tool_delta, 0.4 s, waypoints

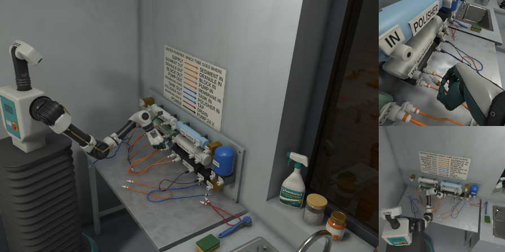R -115 1007 1764, 23 89 39, 54 21 -81, 0, tips 17 39 107, 19 54 109, 7 45 63, -10 43 56, -22 42 51. Base. Camera 1970, 2 44 90, 100 -5 0

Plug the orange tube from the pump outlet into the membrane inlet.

R499500499t501506497i501494496r500500500l501499501 B500500500
